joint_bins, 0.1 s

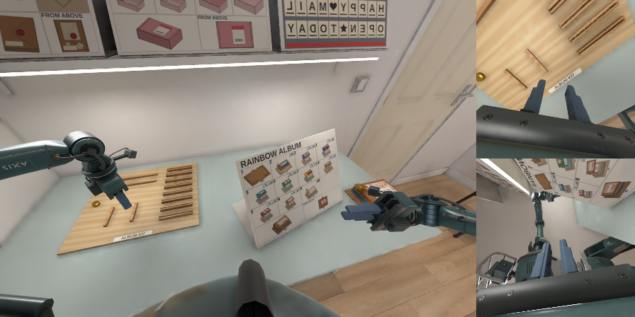R joints 79 75 -115 91 3 81 -36, 359 -261 196, -11 99 2, 1 2 -100, 16. L joints 106 76 -118 108 -89 78 -4, 396 389 132, -3 -1 -100, -58 -82 2, 36. Torso joints 436. Base. Head 4 39. Camera 115 6 555, 78 5 -63, 7 -100 0

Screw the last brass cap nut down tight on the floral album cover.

128 128 128 128 128 128 128 37 125 128 128 119 129 126 133 83 128 128 128 128 128 128
